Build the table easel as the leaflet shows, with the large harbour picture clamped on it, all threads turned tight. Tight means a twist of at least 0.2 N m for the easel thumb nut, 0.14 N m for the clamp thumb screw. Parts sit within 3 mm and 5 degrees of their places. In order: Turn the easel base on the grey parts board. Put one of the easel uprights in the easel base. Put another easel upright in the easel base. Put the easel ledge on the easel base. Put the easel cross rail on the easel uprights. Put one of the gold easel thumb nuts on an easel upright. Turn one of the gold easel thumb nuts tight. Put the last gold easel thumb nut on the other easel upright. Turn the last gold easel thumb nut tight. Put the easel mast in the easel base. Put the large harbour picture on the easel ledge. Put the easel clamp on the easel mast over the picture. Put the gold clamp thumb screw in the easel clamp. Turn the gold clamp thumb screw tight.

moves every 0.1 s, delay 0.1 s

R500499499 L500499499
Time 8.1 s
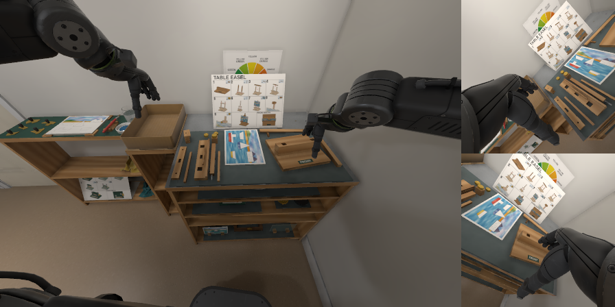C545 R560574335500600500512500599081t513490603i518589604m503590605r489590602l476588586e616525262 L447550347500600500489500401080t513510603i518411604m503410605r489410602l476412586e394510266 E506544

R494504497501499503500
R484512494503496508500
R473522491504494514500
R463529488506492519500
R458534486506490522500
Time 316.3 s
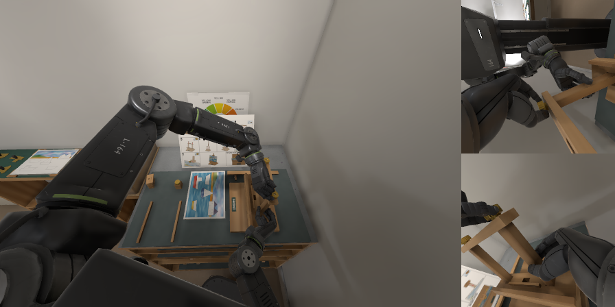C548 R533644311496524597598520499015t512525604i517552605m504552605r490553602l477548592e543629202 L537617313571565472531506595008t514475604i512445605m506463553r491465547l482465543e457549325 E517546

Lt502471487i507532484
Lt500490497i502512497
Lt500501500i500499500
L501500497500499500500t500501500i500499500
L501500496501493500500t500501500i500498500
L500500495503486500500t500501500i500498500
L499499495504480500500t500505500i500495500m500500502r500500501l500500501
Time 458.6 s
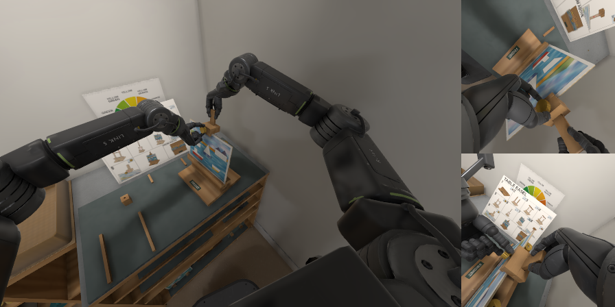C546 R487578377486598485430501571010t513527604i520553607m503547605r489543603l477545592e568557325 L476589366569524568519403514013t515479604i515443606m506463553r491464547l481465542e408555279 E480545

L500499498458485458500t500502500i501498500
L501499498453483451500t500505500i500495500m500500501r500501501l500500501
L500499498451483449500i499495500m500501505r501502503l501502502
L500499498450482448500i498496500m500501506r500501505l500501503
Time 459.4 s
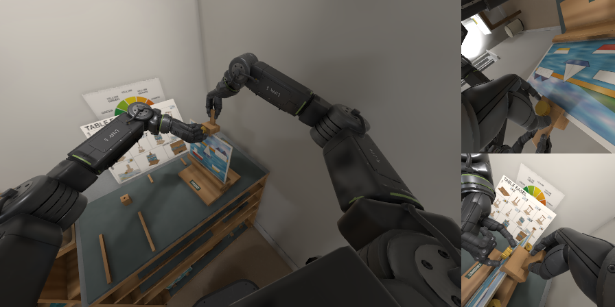C546 R487578377486598485430501571010t513527604i520552607m503547605r489543603l477545592e568557325 L476589366568525569434481573021t513484604i513437606m506464561r491466552l482467548e417574281 E480545

L499499499450482448500r500500502l500500502
L499499498450482448500
Rt503522491m501493497r500498500l500498500 L499500498450482448500r500501501
L498500498451482449500t500497500i499503500r500501501
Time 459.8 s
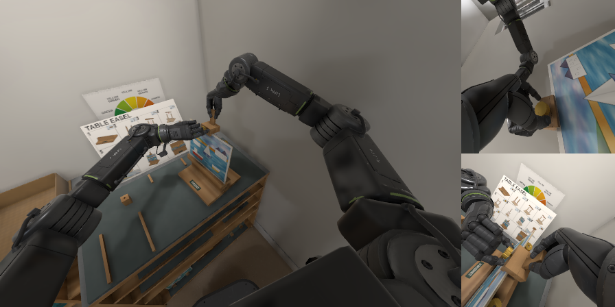C546 R487578377486598485430501571006t512529604i519546605m502548605r489543603l477545592e568557325 L476588366568525569431554549021t512484604i513437606m506464562r492466554l482467550e417587276 E480545

L498500498459486457500t500495500i499506500
L498500498470489468500i500506500
L499500498482494480500t500496500i500507500
Lt500496500i500507500
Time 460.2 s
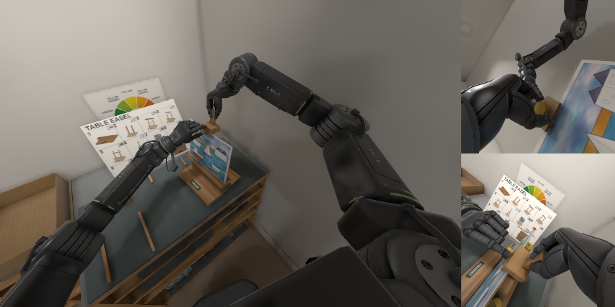C546 R487579377486598485430501571005t512529604i519545605m502548605r489541603l477543592e568557325 L476588366569525568460591508014t512480604i513443606m506464562r492466555l482467550e416598268 E480545

Lt500499500i500503499
Lt501492498i502510497m500500499r500500499l501500499
Lt502483495i503518493m500500497r500500498l501500498
Lt503477492i504522491r500500497
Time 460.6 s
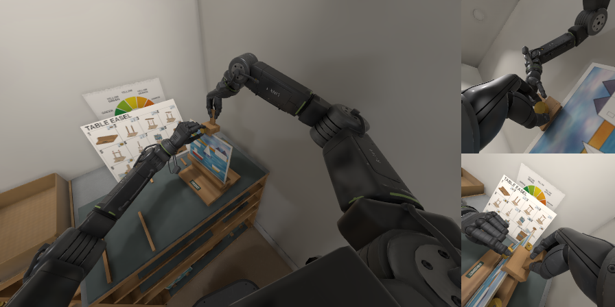C546 R487579377486598485430501571005t512529604i519545605m502548605r489541603l477543592e568557325 L476588366569524568465594502011t512478604i513445605m506464561r492466554l482467549e416599268 E480545

L499500499502500502500m500500497l501500498
L499500499510503510500i503522492m500500497r500500498l500500498
L499500499520506520500t502479493i503522491r500500498l500500498
L499500499527509528500m500500497r500500498l500500498
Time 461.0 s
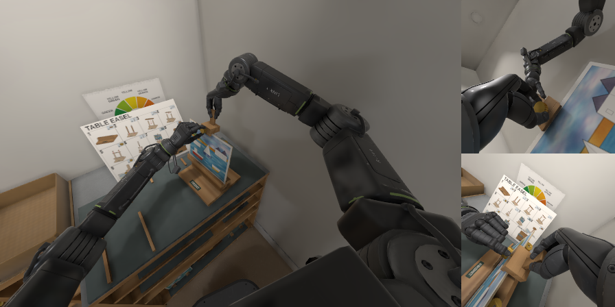C546 R487579377486598485430501571005t512529604i519545605m502548605r489541603l477543592e568557325 L476589366569524569458590511010t513477604i514446605m506464557r492467551l482467547e416597269 E480545

L499500499531511532500
L499500499532512533500i494515493m500500497r500500498l500499498
L499498498533512534500i496502500r500499498
L499498498533512534500i497503499m500499498l500499498
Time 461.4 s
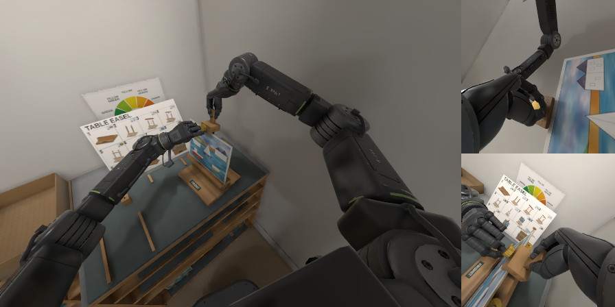C546 R487578377486598485430501571005t512529604i519545605m502548605r489541603l477543592e568557325 L476589366569524569435562544000t512468602i517462600m506463554r492466549l482466544e417588275 E480545

L499497499533512534500t502486495i500508497r500499499
L499496500532512534500t503485494r500499499l500499499
L499496500532512534500i502510496
L499496499533512533500t500500502i499493504m499501510r500501507l500502507
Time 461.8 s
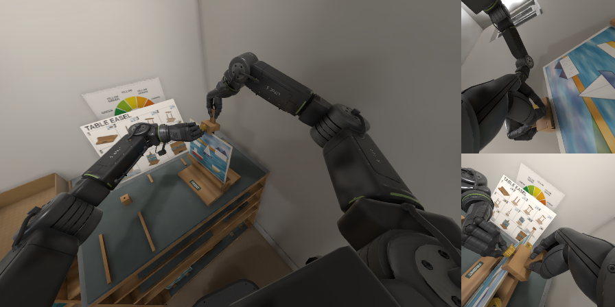C546 R487578377486598485430501571004t512529604i519545605m502548605r489541603l477543592e568557325 L476590366569524568427517567000t514469602i515461601m506463553r492465548l482465543e418579280 E480545

L499496499533512533500t499499502i499494504
L499496499533512533500t499498501i499496503
L500497500533511534500t497496500i499500501
L500497500533511534500t496496500i499499500
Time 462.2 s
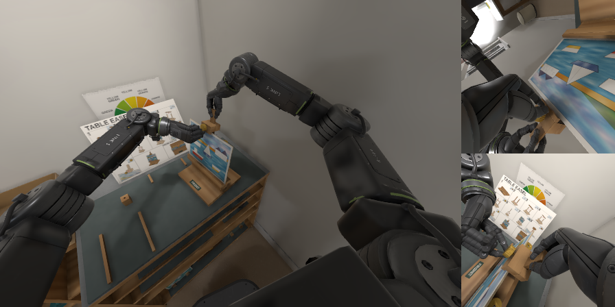C546 R487578377486598485430501571004t511529604i519544605m502548605r489541603l477543592e568557325 L475590366569524568439468573000t517467604i514456605m505464563r492466555l482468550e416571281 E480545

L501497500534512534500i500499500
Ri498490496m502493497 L501497499533512534500t496497499i501506498m500500499
L501497499533512534500t496490495i502515494m500500498r500499498l501499498e490475498
L501497499533512533500t497483491i504523489m500500497r500500497
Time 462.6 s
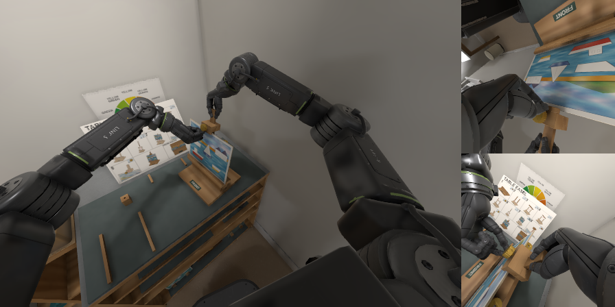C546 R487578377486598485430501571004t511529604i519544605m502548605r489541603l477543592e568557325 L475589367569525569467426559000t519463604i514456605m505464562r492466555l482467550e413564281 E480545

L501496499534512533500t497482491i505522489
L501496498534512533500m500500497r500500498l501500498
L502496498532512532500i504521489r500500498
L502496498526510526500m501500497r500500498l500500498
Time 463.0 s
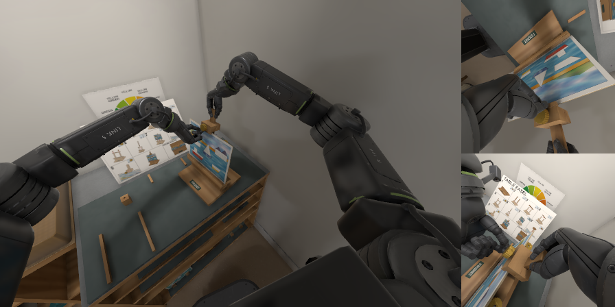C546 R487578377486598485430501571004t511529604i519544605m503548605r489541603l477543592e568557325 L475589367569525568504405530000t521460602i514458605m505463558r492466552l483467547e409557279 E480545

L502496498519507518500t496487493
L502497498511504510500t494496497i502512494m501500500
L502497498503501502500t492513502i500494500m500500503r500500503l500500501
L502498498487495486500t491524503i498481500m499500505l500500503
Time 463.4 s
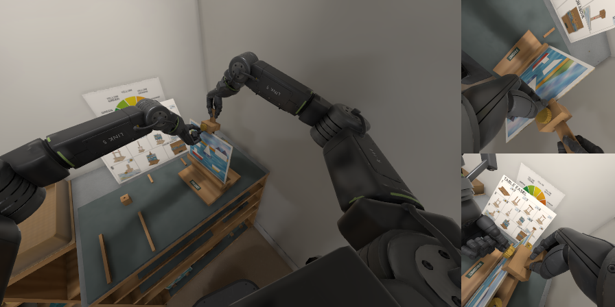C546 R487578377486598485430501571004t511529604i519544605m503548605r489541603l477543592e568557325 L475589367569525568521403514000t523459601i516456605m506464558r492466551l482467546e408554279 E480545

L502498497471489470500t490525504i497481500
L503498496459485457500t489528504i498486500m500500503r500500502l500500502
L504498496453483451500t487525502
L503499497450482448500t488517499r500500502l500500501
